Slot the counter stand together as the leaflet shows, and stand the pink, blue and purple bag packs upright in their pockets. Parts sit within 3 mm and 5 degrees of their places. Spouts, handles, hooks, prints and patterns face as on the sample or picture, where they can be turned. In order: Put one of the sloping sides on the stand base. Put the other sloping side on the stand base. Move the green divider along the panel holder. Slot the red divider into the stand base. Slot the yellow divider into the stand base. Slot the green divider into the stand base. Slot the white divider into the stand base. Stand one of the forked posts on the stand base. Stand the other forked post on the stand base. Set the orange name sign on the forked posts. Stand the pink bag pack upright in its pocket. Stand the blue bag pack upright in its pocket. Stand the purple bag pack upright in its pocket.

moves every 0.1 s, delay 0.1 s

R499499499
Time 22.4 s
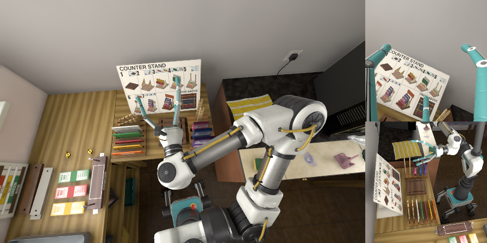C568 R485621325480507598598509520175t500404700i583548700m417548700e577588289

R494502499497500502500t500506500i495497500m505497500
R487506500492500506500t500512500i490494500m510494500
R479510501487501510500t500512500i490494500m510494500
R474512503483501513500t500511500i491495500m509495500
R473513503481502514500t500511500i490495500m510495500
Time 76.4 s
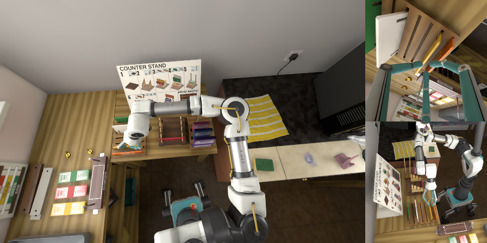C568 R430696294456590496510500400019t500484700i514508699m486508699e550623309

R495508498
R491517498
R488523497
R488523498
R489521497
R491518498t500503500i499499500m502499500
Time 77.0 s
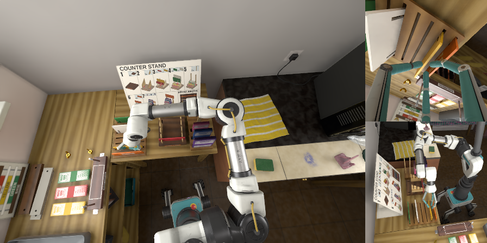C568 R427702294456590495510500400019t500484700i514508699m486508699e546626310

R494511498t500505500i497498500m504498500
Rt500505500m504498500
Rt500505500i497498500m504498500
Rt500506500i497498501m504497500
Rt500500499i497498501m504497500
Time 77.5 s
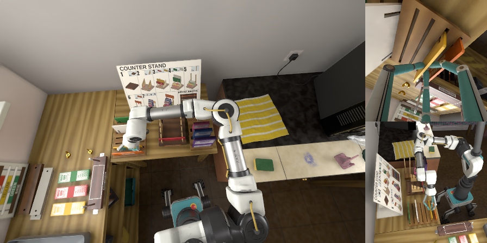C568 R425707294456590496510500400011t500489700i511506699m490506700e544629310

Ri501500500m505496500
Rt500500499m506496499
Rt500501500m506496499
Rt500509497i487492495m511493494
Rt500519492i475486489m521487488
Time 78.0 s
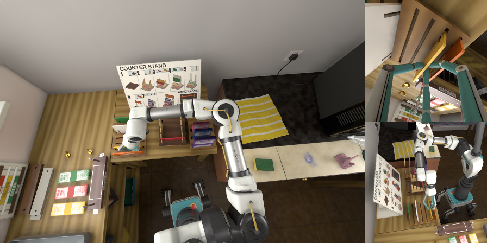C568 R425707294456590496510500400007t500488700i510506699m495504700e544629310

R499493499t500525489i470482485m528482483
R499483499i473484486
R502469500i474483486
R508457502m527481484
R519451505t500522491i473483485
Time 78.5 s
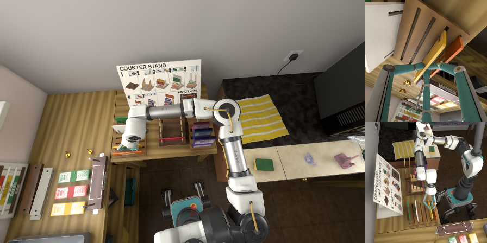C568 R425703294456590496510500400001t500491698i505504698m497504699e544627309

R532453508
R545462512
R556472515
R561478517e562498497
R563481518
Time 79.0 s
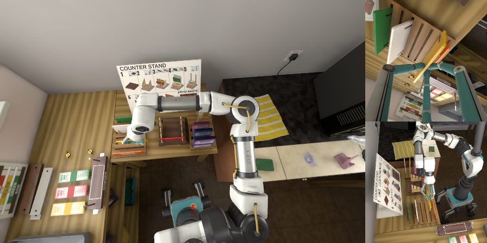C568 R439686298456590496510500400000t500491698i505504698m497504699e560620309

R564483518499501499500
R564483518
R564483518
R564482518
R561488517e556510481
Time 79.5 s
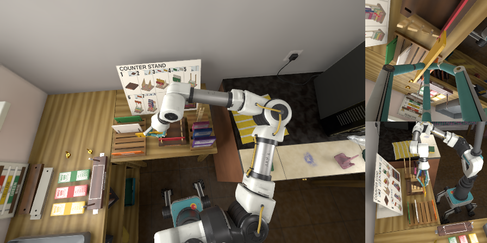C568 R465679307456590496509499400000t500491698i505504698m497504699e586621305

R556499515
R543511511
R525520507
R510520503
R502513500
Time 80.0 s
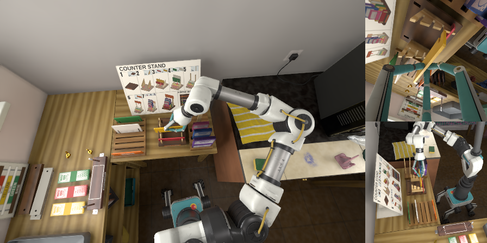C568 R486679313456590495509499400000t500491698i505504698m497504699e604626299

hold
hold
hold
R498503500500502500500
R497506500499503500500
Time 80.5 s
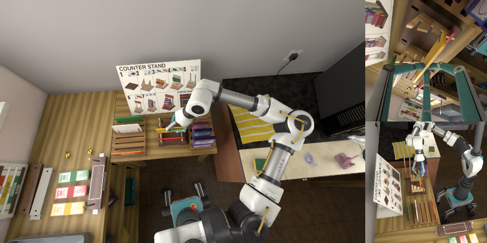C568 R487683313456590495509499400000t500491698i505504698m497504699e605628299

R497507500
R498507499
R498506499
R499506499
R499508499
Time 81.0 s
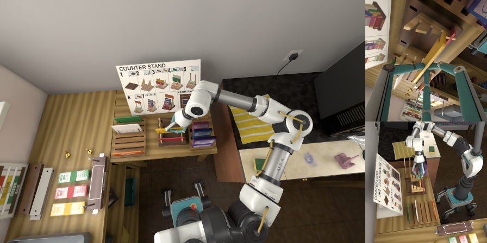C568 R486686314456590496506498400000t500491698i505504698m497504699e605629299

R500510499
R500512499
R500512499
R499511499
R499508498
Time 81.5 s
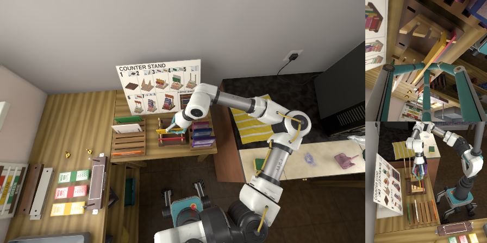C568 R486690314456590496506498400000t500491698i505504698m497504699e605631300

R499505498
hold
hold
hold
R499500499
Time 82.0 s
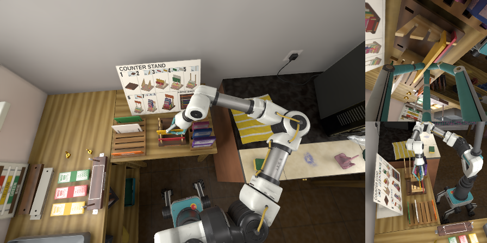C568 R486693313456590496506498400000t500491698i505504698m497504699e605632300

R499502499500499500500
R499503499
R499504499
R499504499
R499504499
R500505499
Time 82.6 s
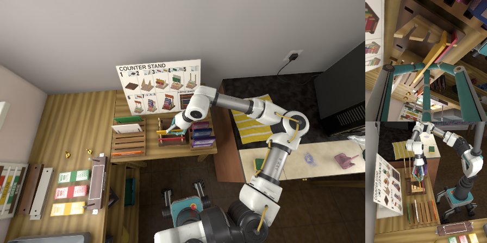C568 R486694314456590495507498400000t500491698i505504698m497504699e605633300

R500505499
R500507499e502502499
R499507498
R499505498
hold
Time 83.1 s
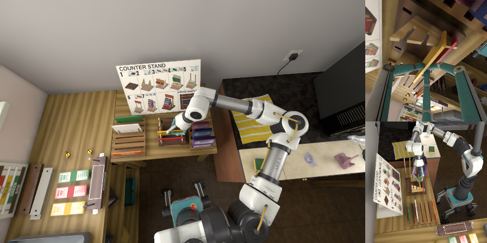C568 R486697314456590495507498400000t500491698i504504698m497504699e605634300

hold
R499499499
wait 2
R499503499
R500507499501500500500
R500510499
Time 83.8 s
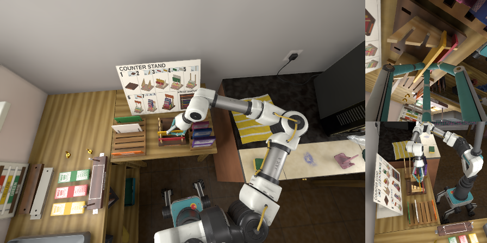C568 R486698314456590495507498400000t500491698i505504698m497504699e605634300

R500511499
R500511499
R500511499
R499508499
hold
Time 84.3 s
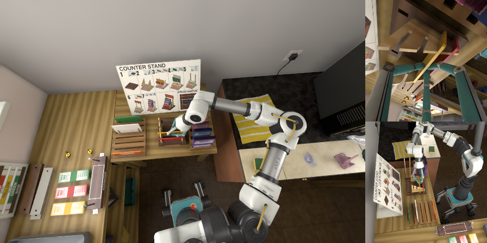C568 R486703314456590496507499400000t500491698i504504698m497504699e606636301

hold
R500502499
R500500499500500500500t500517494i480487490m521486489
R500499499t500506498i493496497m507495497
Rt500499500i501500500m499500500
Rt500499500i501500500m499500500
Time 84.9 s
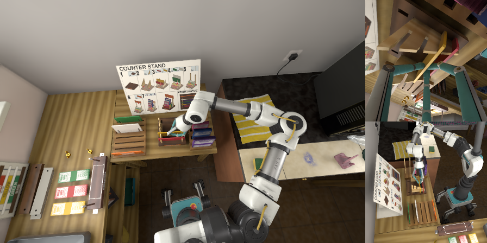C568 R486703314455589496507499400001t500490698i504504698m496504699e606637301

Rt500499500i501500500m499500500
Rt500498500i502501500m499501500
Rt500495500i505502500m495502500
Rt500495500i508503501m491504500
Rt500497500i506502501m492502500
R502493499t500501501m497501500
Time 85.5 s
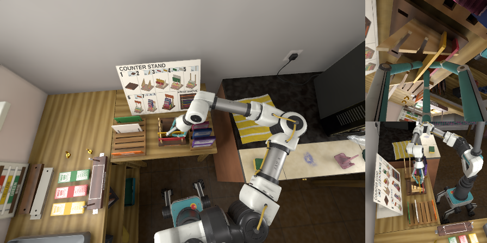C568 R487703314455589496507499400017t500483699i512508699m488508699e606637300

R506483499
R507469502
R503454507
R489451513t500499500e486481504
R468459519e466480514
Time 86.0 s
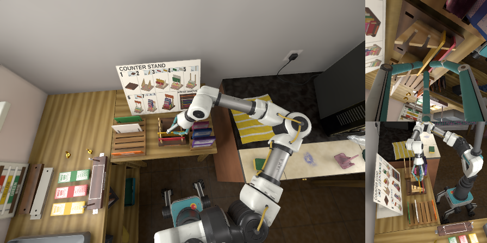C568 R488692316455589496507499400018t500485700i514508699m487508699e607634299

R449470522501499499500e450482521
R438480524e440486523
R434484525501499500500e436490521
R434485524
R435486524501499501500
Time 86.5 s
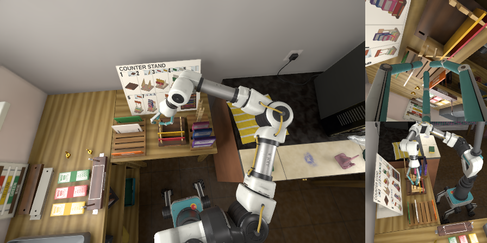C568 R467681325456590495508499400019t500484700i514508699m487508699e587626306

R435488524
R435493523501499500500
R436501521
R440513516
R447526512
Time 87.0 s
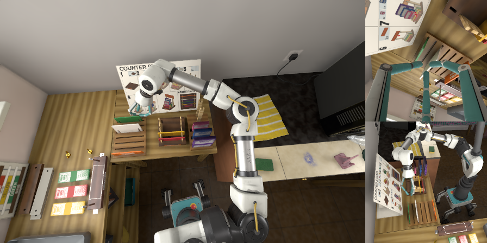C568 R438680336457590495510499401019t500484700i514508699m487508699e553626310

R457532507
R469531503
R481523500
R491513498
hold
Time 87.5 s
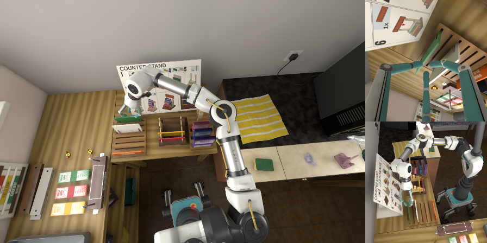C568 R426691338457590495510499400019t500484700i514508699m487508699e542632310

hold
hold
R495508498
R491516498
R488523497
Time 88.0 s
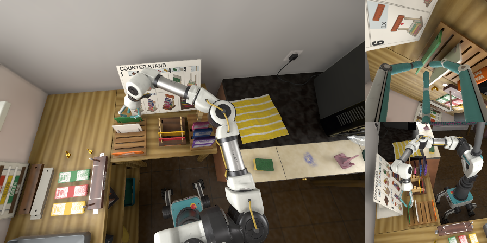C568 R425693337456590496510500400019t500484700i514508699m487508699e541633310

R488524497
R490521497
R491517498t500503500i499499501m501499501
R494511498t500506500i497498501m503497501
Ri496498500m504497500
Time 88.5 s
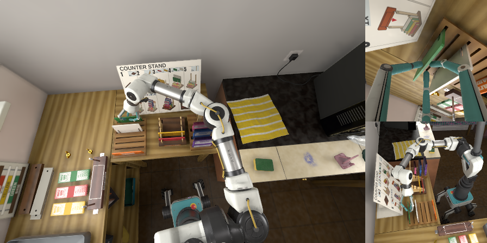C568 R421702337456590495510499400017t500486700i513508700m487508700e537638310

Rt500506500i495497500m505497500
Rt500501500i495497500m506497500
Ri499499500
Rm506496499
Rt500508497i493495497m507495497
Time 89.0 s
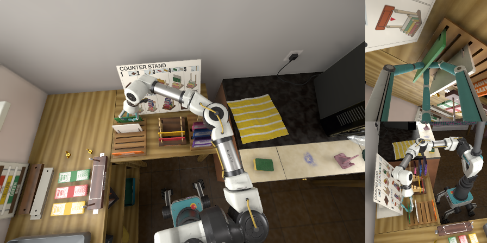C568 R420703337456590495510500400007t500488700i509505700m493505701e537638310

Rt500517494i481489492m518489491
Rt500525489i471483485m528483484
Rt500526488i472482484m529481482
R500492499m528480483
R500481499t500524490
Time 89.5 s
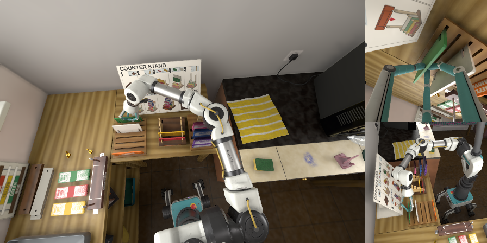C568 R420703337456590495510500400001t500492698i504505699m497505699e537638310

R501466499
R503454497
R507446496
R514442495
R523443493e519470497
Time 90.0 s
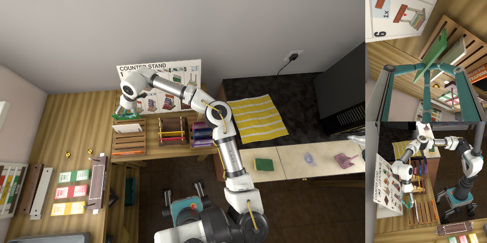C568 R423684336456590496510500400001t500492698i504505699m497505699e539629309

R533448490i474481484m527479483
R543455488
R552464486
R559473484
R564482483
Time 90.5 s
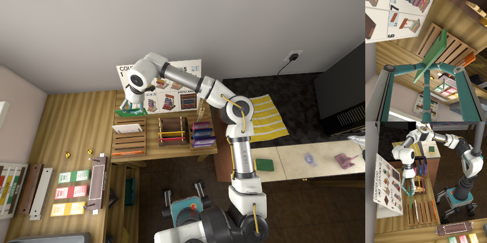C568 R439667332456590496509500400001t500492698i504504698m496504699e552620308

R566490482499500500500i474481485m526479484
R568494481
R568496481499501499500
R569497481e565504484
R565502482
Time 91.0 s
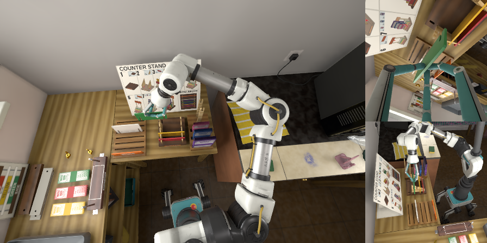C568 R469664325456590496508500400001t500492699i504504698m496504699e585619305

R559511484
R544520487
R526526492
R511523495i475480485m526478484
R503514497499500499500
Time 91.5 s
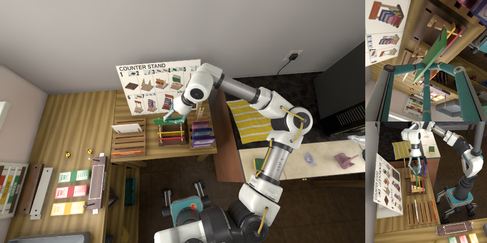C568 R486671321456590496508499400001t500492699i504504698m496504699e601624300

R500505499
hold
hold
hold
R499499498
R498501499
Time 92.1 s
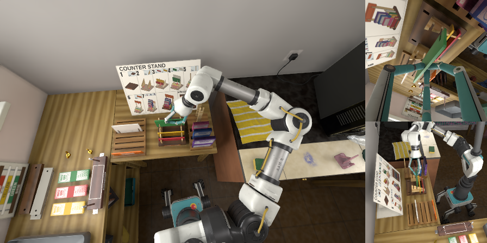C568 R486673321457590495508499400000t500491699i504504698m496504699e602626300

R497504499
R497506500500501501500
R497506500
R498505499t499524490m525477483
R499505499
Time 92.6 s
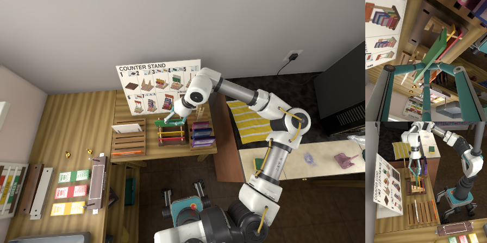C568 R486676321456590495507498400000t500491699i504504698m496504699e602627300

R499506499
R500509499
R500513499
R500519498
R500521498t499525490i476480486m525478484
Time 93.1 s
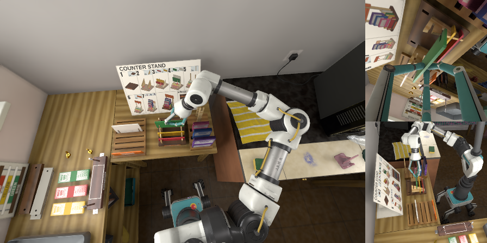C568 R486680321456590496507499400000t500491699i504504698m496504699e602628301

R500517499
R499511499
hold
hold
hold
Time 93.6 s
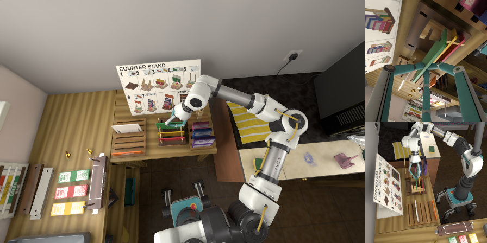C568 R486685321456590495507498400000t500491699i504503698m496503699e603631301

hold
R499500497501499499500
R499501497502499499500
R499502497502499499500t499525489i477480486m525478484
R499503498
R499504499
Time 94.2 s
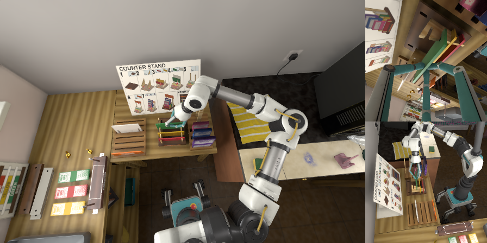C568 R486686321456590496508500400000t500491699i504503698m496503699e603631301

R499505499
R499505499
R499506499e502500499
R499506499t499526489i478481486e503502499
R500507498
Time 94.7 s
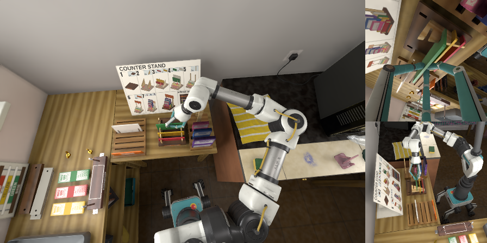C568 R486688321457590497508500400000t500490699i504503698m496503699e603632301

hold
R499503499
R499500499
Rt499526489i479481487m524478484
hold
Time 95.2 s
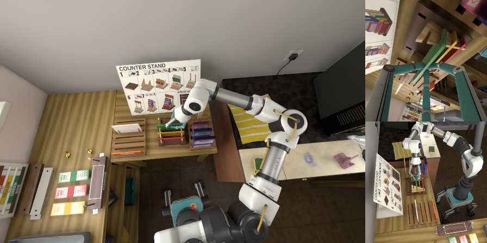C568 R486691321457590497508500400000t500490699i504503698m496503699e603632301

hold
R500503498
R500507498501500500500
R500511498
R500512499
R500512499
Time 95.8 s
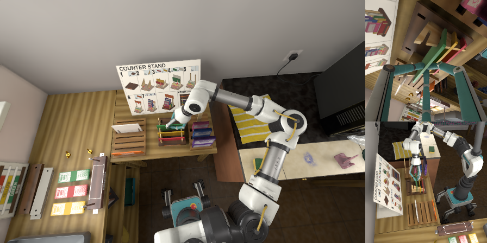C568 R486693321456590497508501400000t500490699i504503698m496503699e604633301

R500512499t499526489i480480488m524477484
R500512499t499526489
R500512499t499526489
R500510499t499526489
Rt499526489
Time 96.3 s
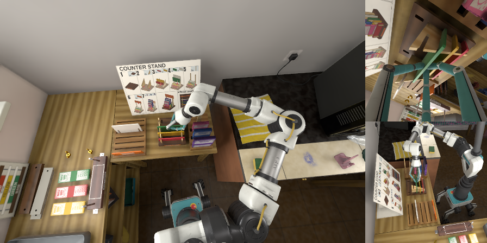C568 R486698321456590497508501400000t500490699i504503698m496503699e604635302

Rt499526489i481481488m524478485
Rt499527489
Rt499527489
Rt499527489
R500503499t499527489
R500501499500500500500t499527489i482481489
R500499499t499514495i491490495m512488494
Rt500499500i499500500m501500500
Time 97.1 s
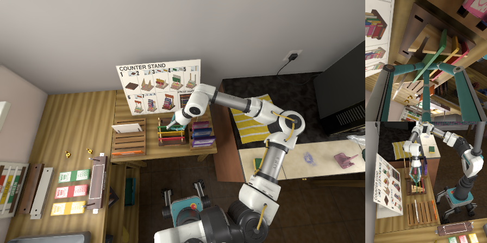C568 R486698321456590498508501400000t500490699i504503698m496503699e604636302

R500499499i501500500m499500500
Rt500499500i501500500m499500500
Rt500499500i502500500m499500500
Rt500498500i503501500m498501500
Rt500494500i508503500m492504499
Rt500495500i509504500m491504499
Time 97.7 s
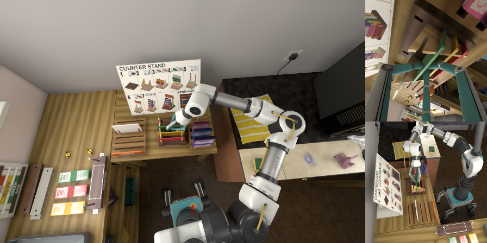C568 R486698321456590497508501400008t500486699i507505699m493505699e605636301

Rt500501500i504502501m496502500
R502493498t500502500i501501501m499500501
R506484499
R510470499
R512457500
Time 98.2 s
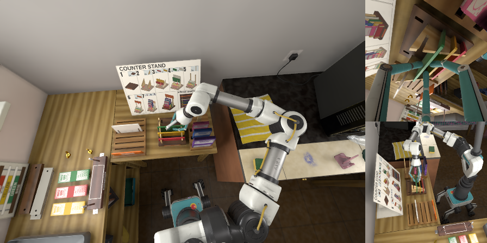C568 R488695321456590498508501400019t500484699i514508700m486508700e605635301

R498456502499500500500e496484499
R475464504498500501500e477484509
R452477505497499501500e457487519
R439486505496499502500e448491522
R435490505496500502500e443496522
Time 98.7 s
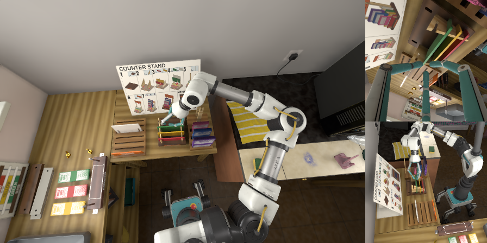C568 R480681322455589495509499400019t500484699i514508700m486508700e600629302

R434492505496500502500e443499519
R434493504496500502500e442500516
R434494504497500502500
R435495504497500502500
R436498504497500502500
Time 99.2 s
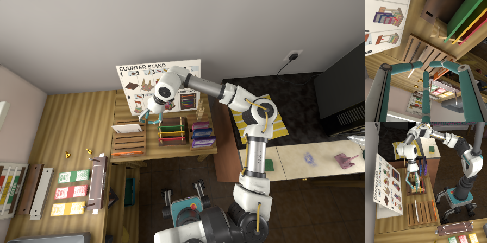C568 R453678324453588489509493401019t500484699i514508700m486508700e575626309

R440506502497500502500
R445517499498500502500
R457523497
R469524496
R482517497
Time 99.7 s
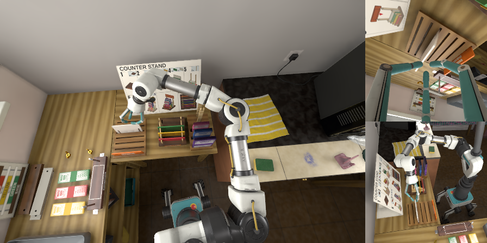C568 R431683324452586485510489401019t500484699i514508700m486508700e553630311

R491510497
hold
hold
hold
R499500499
R495507497
